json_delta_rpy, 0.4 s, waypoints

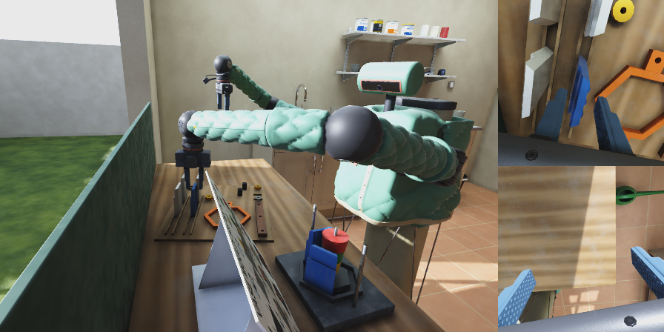R 569 -558 1174, 0 0 -100, 0 -100 0, 110. L 822 -75 977, 0 0 -100, -93 36 0, 32. Camera 991 786 1344, -37 -87 -32, -92 38 3

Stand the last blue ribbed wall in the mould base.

{"right": {"position": {"x": -0.2, "y": 0.0, "z": 0.2}, "rotation": {"roll": 0.0, "pitch": -0.1, "yaw": 0.0}}, "left": {"position": {"x": 0.0, "y": 0.0, "z": -4.0}, "rotation": {"roll": 0.0, "pitch": -0.1, "yaw": 0.1}}}
